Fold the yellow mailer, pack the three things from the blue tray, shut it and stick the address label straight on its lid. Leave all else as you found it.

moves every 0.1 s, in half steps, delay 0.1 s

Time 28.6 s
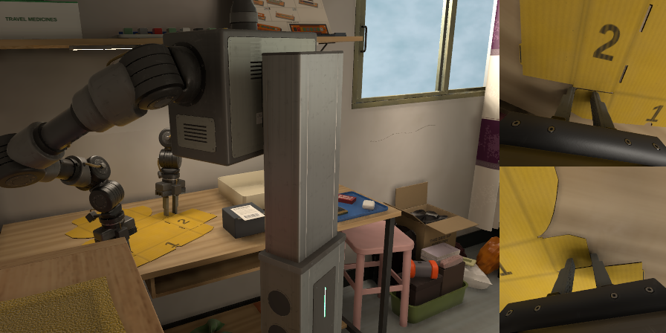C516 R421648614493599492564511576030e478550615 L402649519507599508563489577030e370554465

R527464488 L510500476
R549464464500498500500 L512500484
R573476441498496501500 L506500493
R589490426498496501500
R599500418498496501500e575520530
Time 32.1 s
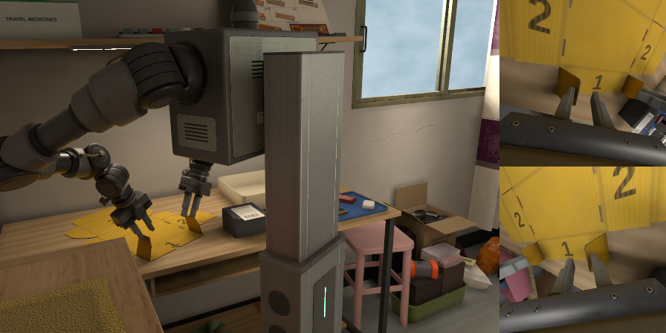C516 R443635564472589464556546569030e511562626 L420635536529589535556454569030e371558459

R476534472 L524532530
R485536476e490522479 L520536521
R491532484e491516486 L511534513
R494528492e496512489 L504528507
R497516497 L501516502
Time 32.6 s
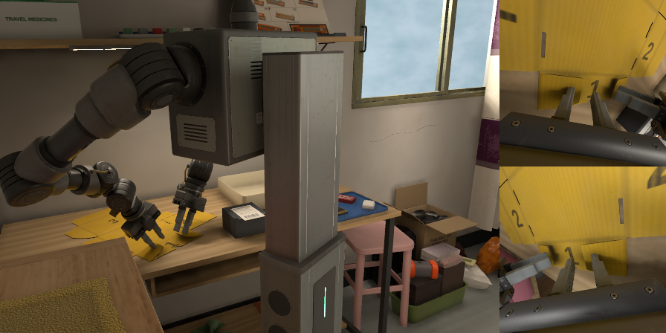C516 R439644559469587462555550568030e509567621 L424644541531587538555450567030e376564462

L500504500
R501496502 L499494498
R503482505 L495482495
R507460514 L488460489e479470493
R513442522503500497500 L481442483498500501500
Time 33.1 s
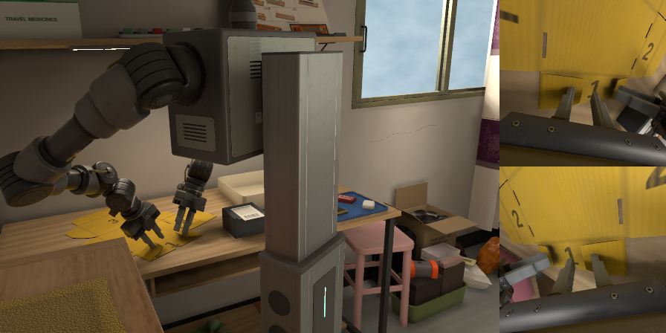C516 R440640560469587462555549568030e510565623 L423640540531587539555450567030e374561461

R517436535508500494500 L470436479492500506500
R515440549512500491500 L456440475488500509500
R509456576515500487500 L428458475483500512500
R502478597518500486500 L405480478482500514500
R490502615518500486500e481452518 L386502488482500514500
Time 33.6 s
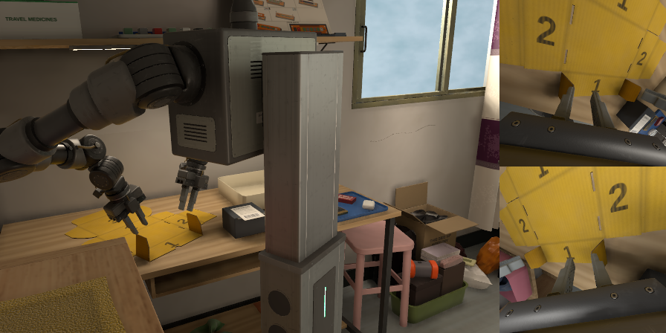C516 R442627576477593472559536572030e508552630 L408627534523593529558463572030e366548461

R474516619516500485500 L376516502483500512500
R453526614513500487500 L379528525485500511500e499474549
R432534605513500489500 L385534545487500511500
R424538595512500491500 L391538555489500510500
R426538588510500492500 L399538555490500508500
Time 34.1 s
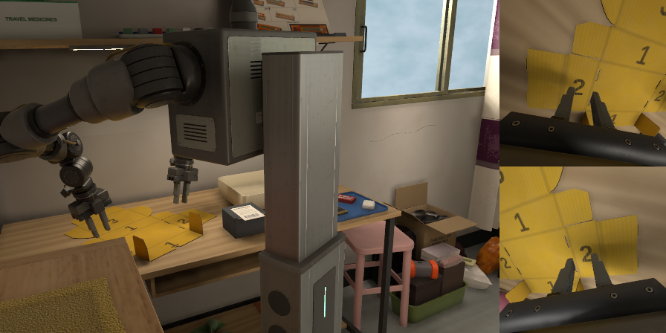C516 R429635606488598483562521576030e494546627 L377634541514598516561479576030e367542474

R439528568509500496500 L422530545492500508500
R459520544507500497500 L450518531
R481510520 L476510515499500504500
R494502507
hold
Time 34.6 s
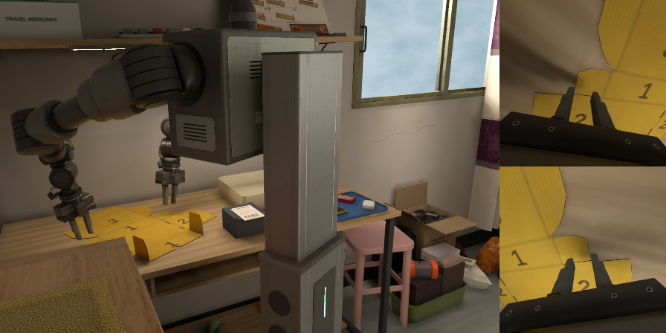C516 R419639616490599487562516577030e481545620 L364639548510599512562484577030e373543488

hold
R498518500505500497500 L500518500495500505500
R498536500510500494500 L498534501492500508500
R497542497508500494500 L500540502493500504500
R498536500 L500536502
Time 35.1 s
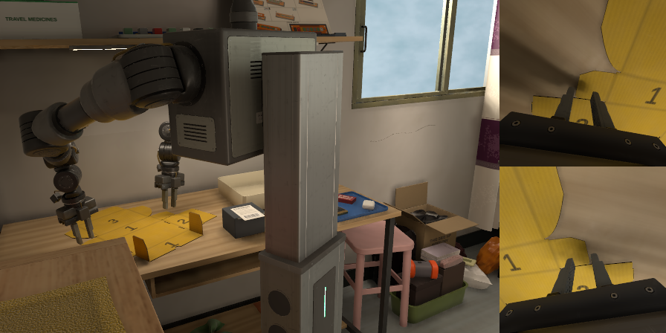C516 R419645616493599492563511577030e477548615 L364645548507599508562489577030e376545492

R499526498 L502528500
R499516498 L503516503
R497508495 L505508505
R494504490 L506504508
R491504488 L510504511
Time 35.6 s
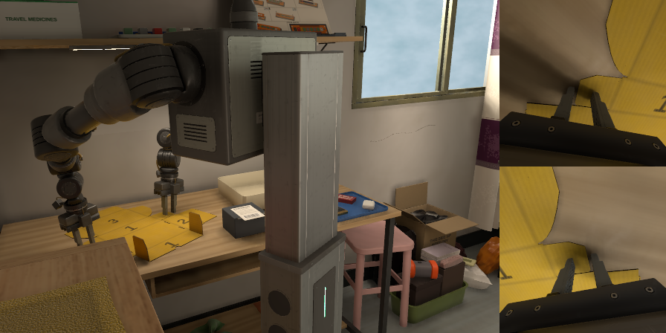C516 R418649616494600493563510577031e475550611 L365649549506600508562490578031e379548495

R491504488 L511504513
R490496489 L509496512
R492486490 L510486511
R489472487495500505500 L511472515505500495500
R488462483490500508500e516478528 L516462518510500494500e478476480
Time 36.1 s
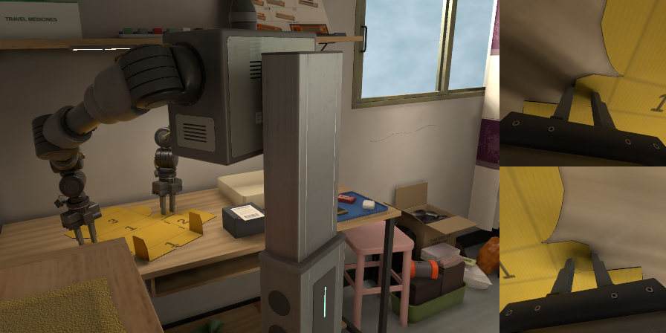C516 R417646615494600493563509577032e475549612 L365646550507600507562490578032e378547495

R481454475487498511500 L521454523514502491500
R475454467482498514500 L528454531518502486500
R468460460477500517500 L534460541521502480500
R462468452475500519500 L539468546523502479500
R459480447475498519500 L544480551525500479500
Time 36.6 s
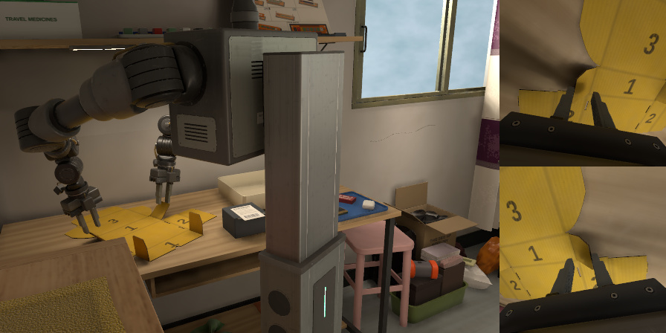C516 R413633609483597480561526575031e480544619 L370633556516597521560474575031e373541488

R457496447475498519500 L545496554523500481500
R458514449478500515500 L542514551519502482500
R461530454480500514500 L541530546516502483500
R468544462485500511500 L532544538513500487500
R469544466488500509500 L527546535513498489500
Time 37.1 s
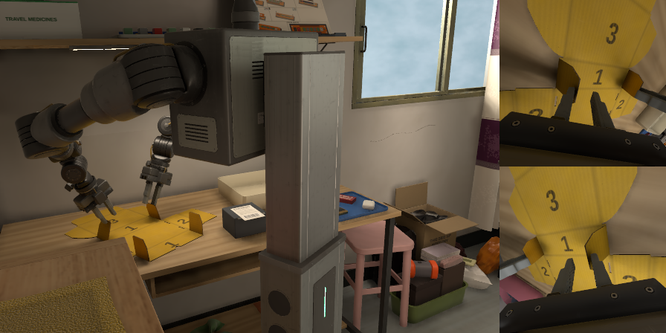C516 R403635596471589464556546569030e479550616 L381635568529589535556454569030e376548490

R476534472 L522534530
R485534476 L520534519
R491532484500500502500 L514532511
R494528492 L506528508
R496518499 L503518505
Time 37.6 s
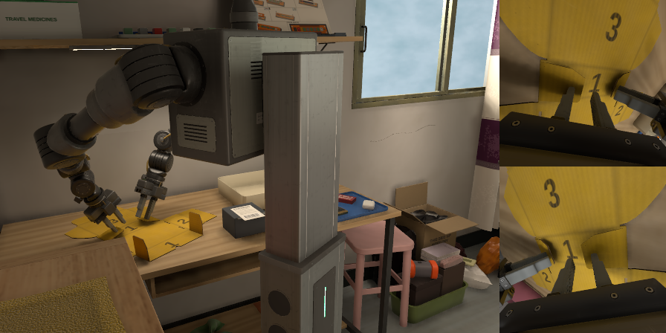C516 R399644591469587461554550567030e474555607 L385644573531587539554450568030e382554495

R498504500 L500504502
R501494502 L498494500
R505482505 L495480495
R511458513502500499500 L491458488e465472473
R521440517505500497500 L487440476497500503500e457460465
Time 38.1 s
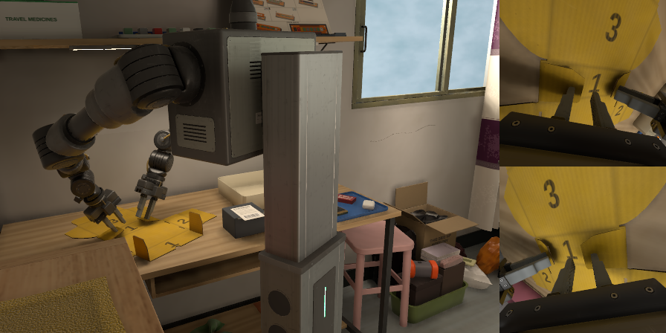C516 R400640592469587462555549568030e477553611 L383640572531587539554450568030e379551492

R534432522508500494500e535460553 L484434461490502508500
R551440526512500491500e538456556 L484438445486502509500
R576460526515500487500e551470553 L490460420485500511500
R599484523516500485523 L495484396482500514523
R619506526518500484500 L496506376480500516500
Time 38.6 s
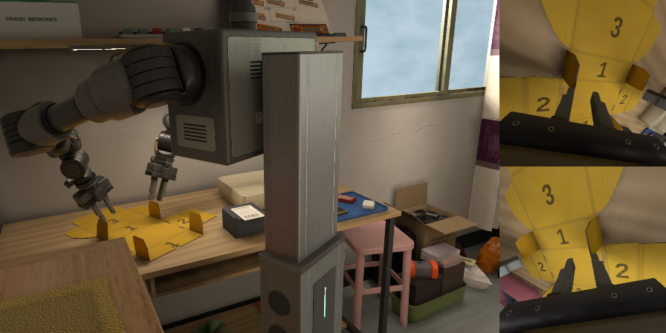C516 R416627599477593473559535573030e490545625 L380627555522593528559464573030e368542478

R626524533518500484540 L491522371480500514540
R619540544516500485500 L482540375483500512500
R607548552516500485500 L471550385483500512500
R582542544513500489500 L473544412485500511500
R554528531508500492500e527500508 L481530440490502508500e496500474
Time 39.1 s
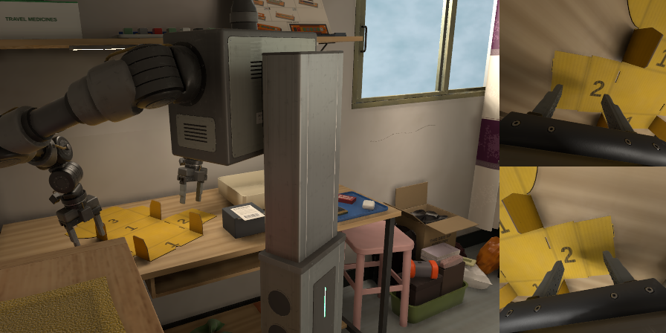C516 R445636610489599487562517576070e508548633 L376637524510599513562483577070e365544460

R527516517e511496505 L489514469
hold
hold
R500500498
R500502498 L502504500
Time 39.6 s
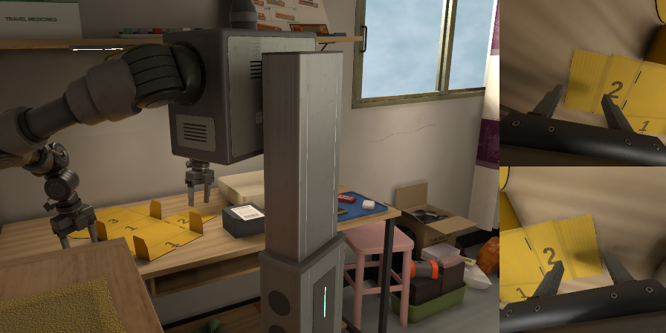C516 R449639612491599489563514577070e509547633 L374638520509599511562486577070e364543458

R500518500505500497500 L502518500497498503500
R500534500507498496500 L501534502495498505500
R500540500 L501540502495500503500
R498536500 L501536502
R498526500 L502526500
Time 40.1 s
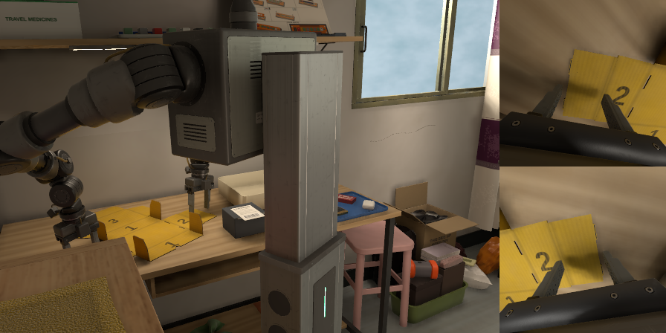C516 R448646612493599492562511578070e507551630 L375646521507599508562490578070e367548462

R499516498 L503516503
R495508495 L505508505
R494504490 L506504508
R489504487 L509504512
R489504487 L513502515
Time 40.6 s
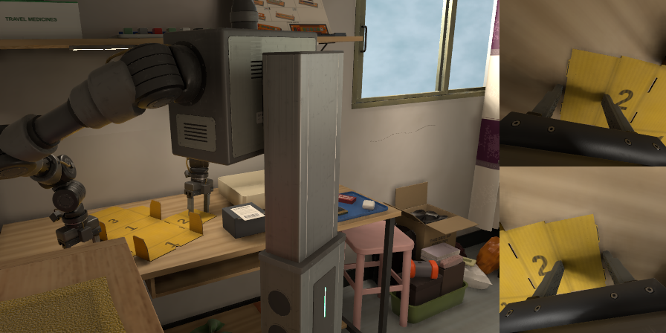C516 R447648611494600493562509578071e505552629 L376648522506600507562491578070e368549464

R489496487 L513496515
R489486487 L511486513
R485472484495500505500 L512472517507500496500
R482464479490500508500 L516464520510500492500
R479460475488500509500 L521460525512502491500
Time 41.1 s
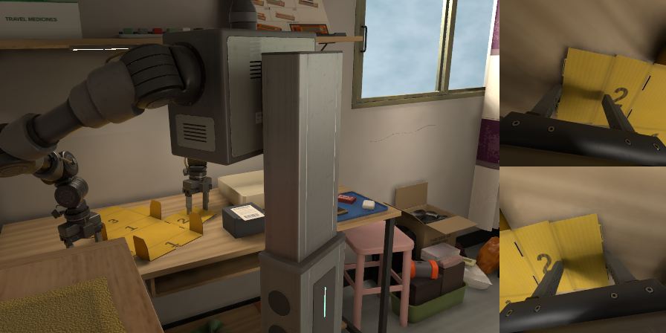C516 R447644610494600492563510577073e505551630 L376644523506599508562490578073e367547463

R476460470487500511500 L524460530512502491500
R471464465487500511500 L527464535513500489500
R471474465488500509500 L527472535513500489500
R486502480490498506500 L514500518508502494500e499500498
R502528500496498501500e506508499 L498528500503502497500e503508497
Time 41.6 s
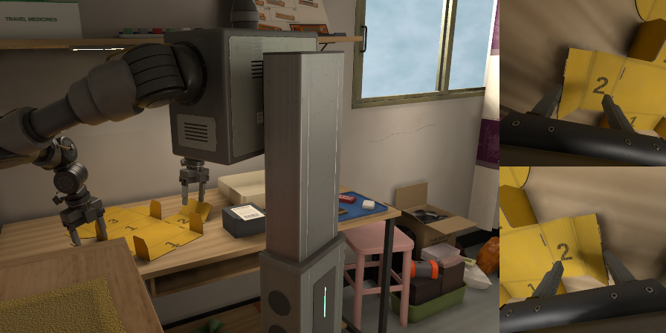C516 R444635607490599488562515577072e505548632 L379635526510599513562484577071e365544462

R509548512500500498500 L490548489498502500500
R509554512503500497500 L489552487495500503500
R508548510500500498500 L490546489498500501500
R506536508500500500500 L492536492500500500500
R505522503 L496524493
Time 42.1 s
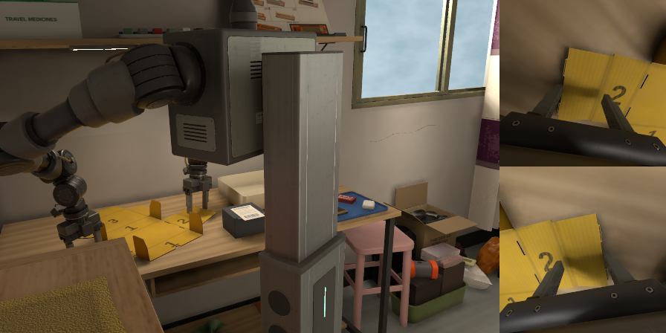C516 R447646611494599492562510578070e505552630 L376646522507599508562490578070e367548463

R504512501 L499512496
R499504498 L503504503
R494498492 L506498508
R490484489498500501500 L509484512502500499500
R487464485493500504497 L513464515507500496497
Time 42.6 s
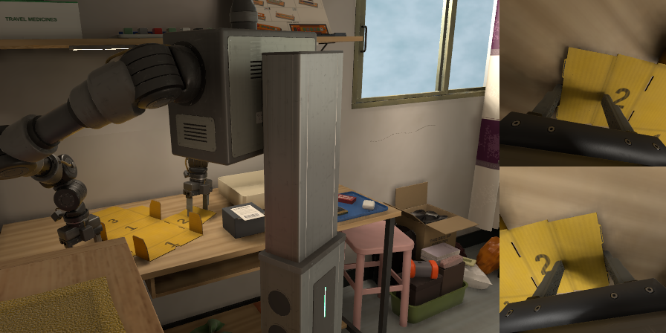C516 R447647610493599492562511577071e505552629 L376647523507599508562489578071e367549463

R484434480487500511500 L516434520513500489500
R481412475482500516500e531462528 L521412525518500484500e477458466
R476408470480500516487 L524408530520500484487
R469412464480500516473 L529410535520500484473
R463424455477500517500 L537424544521502482500
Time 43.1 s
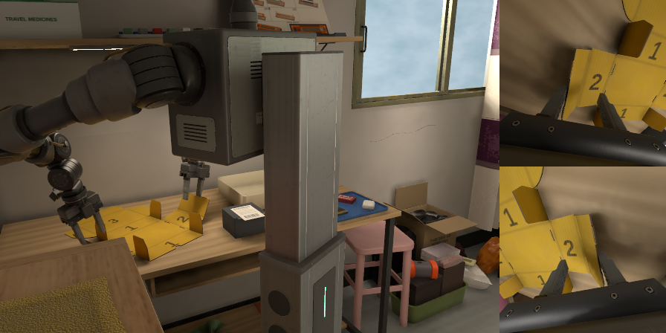C516 R441626603482596478560529574042e510544635 L382626529518596523560471575041e363540456

R458438449477500517488 L541438553521502482489
R450452439480500516500 L550454561518500484500
R444468432485498513500 L556468568515500487500
R443486429488500509500 L557486571512500491500e510514543
R442498431490500506500 L556498570510500492500e514516553
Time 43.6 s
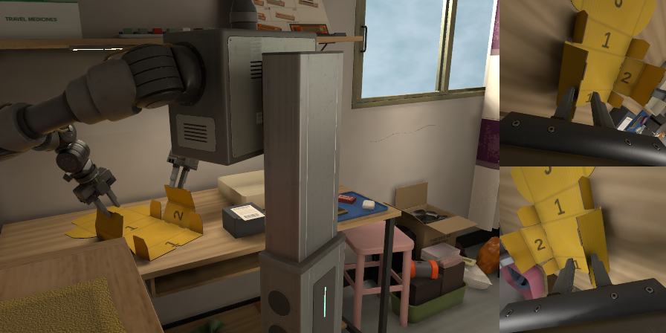C516 R427615585470587462555548568030e506546633 L396615548530588538555452568030e364541461

R452508442495500503500 L548508560
R465510457 L537508544
R485488478502500499500e475490494 L518488519498500501500
R500464500507500497515 L501464496495500505514
R511458515510500494500 L493460476489500510500
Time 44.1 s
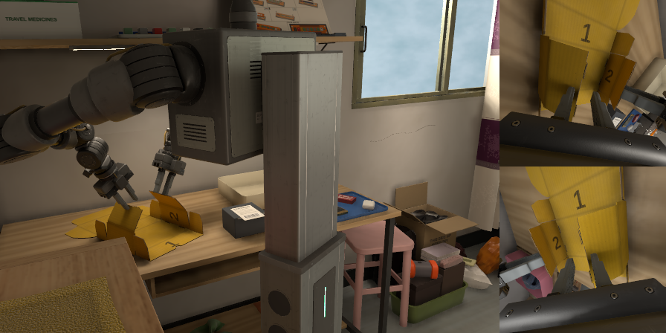C516 R421612578470588463555548569030e497545629 L402612555530588537555452568033e366541471

R518470519510498492521 L495472458482502514519
R519474523516490491500 L499480442479514522500
R519478523522478495510 L502486437477530528507e495446532
R506490508522458503500 L511500445484552525500e499442541
R494508490518440510506 L520518457491570521507e504466536
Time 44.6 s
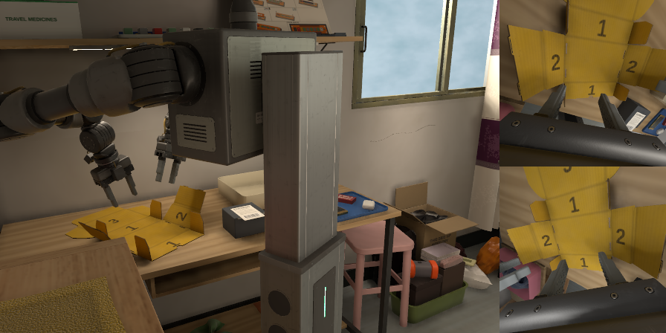C516 R425606583478594473544534583055e492537630 L403608541517597518576476560059e364529476

R484516480517430516500 L527528465496580518500e509488533
R481520477516428518505 L528530469498584516507e513500534
R481520477518428519500 L527530471499584514500e513484540
R482520479518430519506 L527530473497582514507e516480547
R482520479516430518500 L525528473498582516500e518488545
